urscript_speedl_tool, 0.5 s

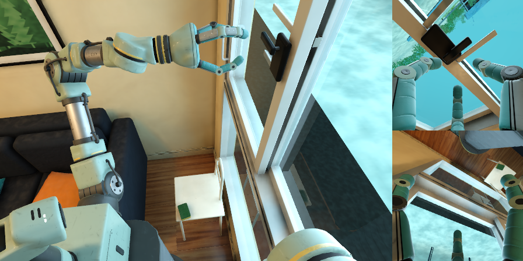R 97 483 21, 0 100 0, -10 0 99, 142, tips 0 -82 147, 71 41 147, -71 41 147. L 79 261 472, 99 0 10, -10 -17 98, 58, tips 0 37 147, 32 -19 147, -33 -19 147. Camera 1936, -4 77 64, 100 5 0

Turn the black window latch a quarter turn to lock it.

speedl(in_tool([-0.001, 0.000, 0.000, 0.00, 0.00, 0.00]), a=5) # right
rq_move(0) # right
set_thumb([0.000, 0.000, 0.000]) # right
set_index([0.000, 0.000, 0.000]) # right
set_middle([0.000, 0.000, 0.000]) # right
speedl(in_tool([-0.002, -0.001, 0.111, 0.00, 0.00, 0.00]), a=5) # left
rq_move(151) # left
set_thumb([0.000, 0.000, 0.000]) # left
set_index([0.000, 0.000, 0.000]) # left
set_middle([0.000, 0.000, 0.000]) # left
